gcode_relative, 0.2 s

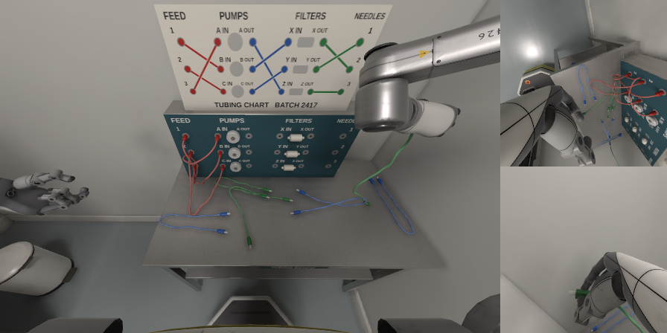R 530 -428 473, 78 -48 -39, -52 -85 0, 2, tips 18 38 122, 19 63 124, 7 49 67, -11 46 60. L 386 421 360, 31 -95 1, 0 1 100, 17, tips 16 -27 123, 18 -74 124, 7 -47 80, -11 -43 71. Base. Head 0 46. Camera 133 2 685, 69 0 -72, 0 -100 0

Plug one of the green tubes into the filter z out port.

T1 G91 G1 X-2.1 Y1.7 Z36.0 A0.1 B-0.3 C0.6 S0.0
